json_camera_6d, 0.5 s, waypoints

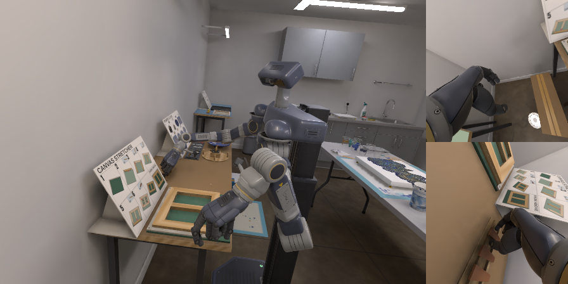R -276 183 1320, -54 79 28, -5 30 -95, 14, tips 15 27 124, 15 67 125, 6 44 74, -10 40 66, -21 39 59. L 2 247 588, -10 95 31, 94 -1 33, 58, tips 15 -10 125, 23 -83 125, 7 -83 125, -10 -40 66, -22 -39 59. Base. Camera 626, 9 -95 -31
{"right": {"position": [-0.276, 0.183, 1.320], "rotation": [0.838, 0.532, 0.123, -0.051, 0.301, -0.952], "gripper": 0.014, "thumb": [0.015, 0.027, 0.124], "index": [0.015, 0.067, 0.125], "middle": [0.006, 0.044, 0.074], "ring": [-0.010, 0.040, 0.066], "little": [-0.021, 0.039, 0.059]}, "left": {"position": [0.002, 0.247, 0.588], "rotation": [-0.316, -0.324, 0.892, 0.943, -0.007, 0.332], "gripper": 0.058, "thumb": [0.015, -0.010, 0.125], "index": [0.023, -0.083, 0.125], "middle": [0.007, -0.083, 0.125], "ring": [-0.010, -0.040, 0.066], "little": [-0.022, -0.039, 0.059]}, "base": [0.000, 0.000, 0.000]}

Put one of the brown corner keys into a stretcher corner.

{"right": {"position": [-0.276, 0.183, 1.321], "rotation": [0.838, 0.532, 0.123, -0.051, 0.301, -0.952], "gripper": 0.002, "thumb": [0.015, 0.034, 0.124], "index": [0.015, 0.060, 0.125], "middle": [0.006, 0.044, 0.074], "ring": [-0.010, 0.040, 0.067], "little": [-0.021, 0.039, 0.060]}, "left": {"position": [0.002, 0.247, 0.588], "rotation": [-0.316, -0.324, 0.892, 0.943, -0.006, 0.332], "gripper": 0.059, "thumb": [0.015, -0.010, 0.125], "index": [0.023, -0.083, 0.125], "middle": [0.007, -0.083, 0.125], "ring": [-0.010, -0.040, 0.066], "little": [-0.021, -0.039, 0.060]}, "base": [0.000, 0.000, 0.000]}
